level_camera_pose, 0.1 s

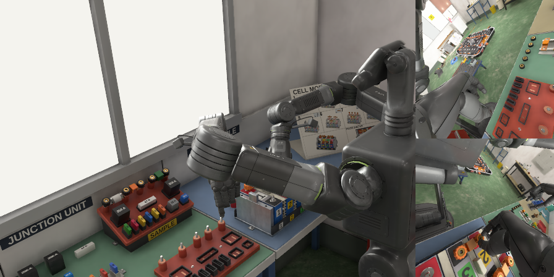R 188 733 1229, 1 100 0, -21 0 -98, 1, tips 15 36 124, 16 59 125, 6 44 74, -10 40 66, -21 39 59. L -20 669 1012, 0 100 0, -17 0 99, 20, tips 15 -22 124, 15 -71 126, 7 -43 74, -10 -40 66, -22 -39 59. Base. Camera 1724, -3 41 91, 100 8 0
R547683557501600500479500402001t500500500i500500500m500500500r500500500l500500500 L495667503500600500483500599020t500500500i500500500m500500500r500500500l500500500 B500500500

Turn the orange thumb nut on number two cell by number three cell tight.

R547683557500600501526501404000t499499500i500499500 Ll501500499
